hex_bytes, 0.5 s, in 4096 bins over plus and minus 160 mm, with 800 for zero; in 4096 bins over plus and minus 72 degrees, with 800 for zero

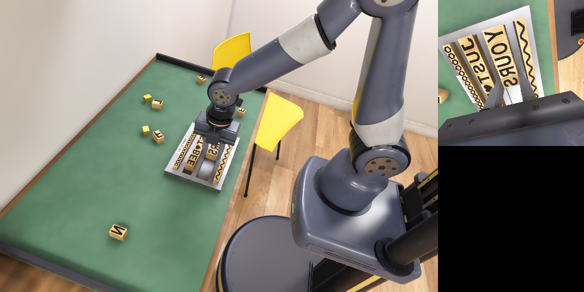R 71 585 512, 0 100 0, 96 0 -29, 31. Base. Camera 627, 11 73 67, 99 -15 0

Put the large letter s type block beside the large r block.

8027FE80D80080080094C800800800
